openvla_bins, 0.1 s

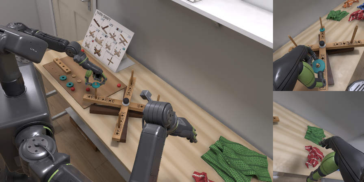R 126 168 809, -9 73 67, 89 -24 39, 96, tips 15 -12 123, 21 106 124, 4 106 125, -13 107 122, -28 104 102. L -217 -26 1254, -2 94 33, -98 5 -20, 23, tips 17 -21 106, 16 -73 108, 6 -45 63, -10 -43 56, -22 -42 51. Base. Camera 1023, 9 -73 -67

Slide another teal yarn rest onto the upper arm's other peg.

128 128 128 128 128 128 255 128 128 128 128 128 128 128 128 128 128 128 128 128 128 128 128 130 131 128 128 128 20 128 128 128 128 128 128 128 128 128 128 128 128 128 128 128 128 128 128
